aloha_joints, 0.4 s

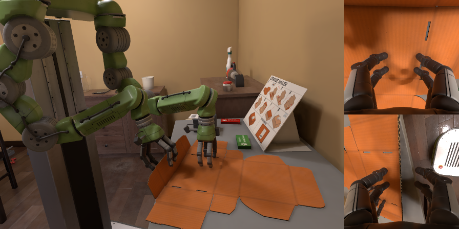R joints -38 -40 54 97 130 115 -3, 374 -36 859, 35 0 -94, -94 0 -35, 59, tips 18 -38 147, 18 38 147, -18 38 147, -18 -38 147. L joints -12 -1 41 64 47 -129 -31, 507 103 817, 1 0 -100, 0 100 0, 59, tips 18 38 147, 18 -38 146, -18 -38 147, -18 38 146. Torso joints 719. Base. Camera 685 -691 1255, -36 89 -29, 93 35 -7
[-0.214, -0.025, 0.717, 1.116, 0.814, -2.254, -0.547, 0.47, 0.018, 0.038, 0.147, 0.018, -0.038, 0.146, -0.018, -0.038, 0.147, -0.018, 0.038, 0.146, -0.657, -0.706, 0.944, 1.687, 2.262, 2.011, -0.052, 0.47, 0.018, -0.038, 0.147, 0.018, 0.038, 0.147, -0.018, 0.038, 0.147, -0.018, -0.038, 0.147, 0.719, 0.000, 0.000, 0.000]

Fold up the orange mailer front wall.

[-0.216, -0.019, 0.680, 1.111, 0.783, -2.212, -0.575, 0.51, 0.018, 0.038, 0.147, 0.018, -0.042, 0.148, -0.018, -0.040, 0.147, -0.018, 0.042, 0.147, -0.650, -0.693, 0.947, 1.674, 2.263, 2.016, -0.061, 0.47, 0.018, -0.038, 0.147, 0.018, 0.037, 0.147, -0.018, 0.037, 0.147, -0.018, -0.038, 0.147, 0.718, 0.000, 0.000, 0.000]
